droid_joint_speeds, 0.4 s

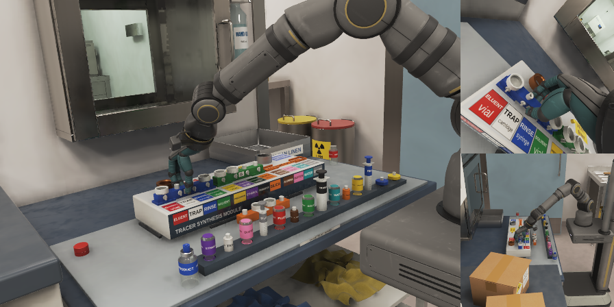R joints -46 40 -17 85 -23 27 55, 555 270 866, 0 0 -100, 100 -1 0, 17, tips 12 24 105, 20 54 105, 6 54 104. Torso joints 500. Base. Camera -170 691 1145, 77 -59 -25, -62 -78 -7

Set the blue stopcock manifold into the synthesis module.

[0.10, -0.15, 0.10, 0.07, 0.01, 0.00, -0.21, 0.63, -0.001, -0.021, 0.001, 0.000, 0.021, 0.001, -0.001, 0.022, 0.001, 0.001, 0.000, 0.000, 0.000]
